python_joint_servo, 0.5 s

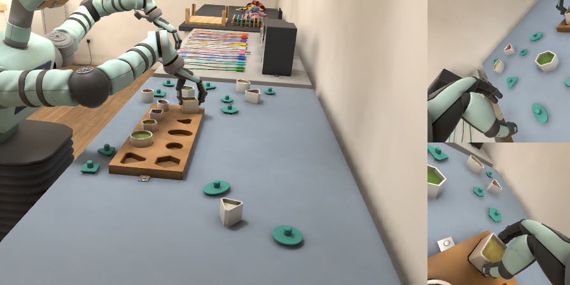R joints 110 37 -64 85 93 -95 83, 636 30 57, 0 -1 -100, 95 32 0, 42, tips 12 12 105, 17 66 105, 4 66 105. L joints 100 114 -57 117 121 -85 59, 504 378 140, 0 0 -100, -100 0 0, 49, tips 13 -9 104, 18 -70 105, 4 -70 105. Torso joints 98. Base. Camera 771 -1134 463, -4 91 -42, 100 7 5
right.servo_j([1.926, 0.644, -1.120, 1.486, 1.617, -1.650, 1.443])
right.gripper.move(0.042)
right.move_thumb(0.012, 0.012, 0.105)
right.move_index(0.017, 0.066, 0.105)
right.move_middle(0.004, 0.066, 0.105)
left.servo_j([1.737, 1.989, -0.986, 2.043, 2.118, -1.477, 1.026])
left.gripper.move(0.049)
left.move_thumb(0.013, -0.009, 0.104)
left.move_index(0.018, -0.070, 0.105)
left.move_middle(0.004, -0.070, 0.105)
torso.move(0.098)
base.move(0.000, 0.000, 0.000)

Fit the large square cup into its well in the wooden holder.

right.servo_j([1.905, 0.636, -1.128, 1.484, 1.593, -1.635, 1.439])
right.gripper.move(0.027)
right.move_thumb(0.015, 0.050, 0.092)
right.move_index(0.017, 0.040, 0.098)
right.move_middle(0.004, 0.053, 0.102)
left.servo_j([1.736, 1.984, -0.987, 2.039, 2.116, -1.478, 1.026])
left.move_thumb(0.013, -0.008, 0.104)
